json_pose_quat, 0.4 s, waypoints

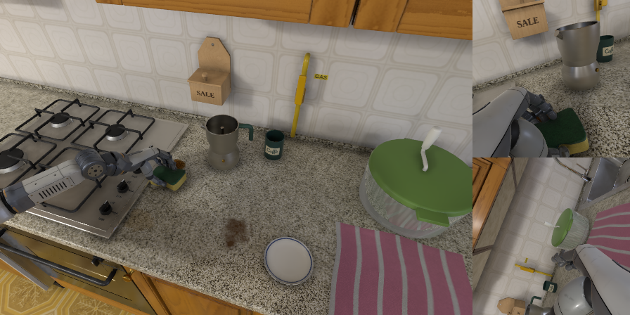R 515 -84 264, 12 98 17, 97 -8 -22, 96, tips 15 -12 123, 21 106 124, 4 106 125, -13 107 122, -28 104 102. L 432 509 29, 45 -22 -87, -74 -63 -22, 44, tips 17 -16 125, 21 -74 125, 4 -77 126, -13 -75 122, -28 -73 109. Camera 373 -79 649, 32 63 -71, 89 -46 -1
{"right": {"position": [0.515, -0.084, 0.264], "rotation": [0.570, -0.526, -0.368, -0.512], "gripper": 0.096, "thumb": [0.015, -0.012, 0.123], "index": [0.021, 0.106, 0.124], "middle": [0.004, 0.106, 0.125], "ring": [-0.013, 0.107, 0.122], "little": [-0.028, 0.104, 0.102]}, "left": {"position": [0.432, 0.509, 0.029], "rotation": [0.001, 0.866, -0.427, 0.258], "gripper": 0.044, "thumb": [0.017, -0.016, 0.125], "index": [0.021, -0.074, 0.125], "middle": [0.004, -0.077, 0.126], "ring": [-0.013, -0.075, 0.122], "little": [-0.028, -0.073, 0.109]}}

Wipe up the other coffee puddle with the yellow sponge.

{"right": {"position": [0.515, -0.083, 0.264]}, "left": {"position": [0.476, 0.556, 0.028], "rotation": [-0.016, 0.867, -0.427, 0.257], "gripper": 0.029, "thumb": [0.015, -0.022, 0.125], "middle": [0.004, -0.076, 0.125], "ring": [-0.013, -0.074, 0.122], "little": [-0.027, -0.072, 0.109]}}
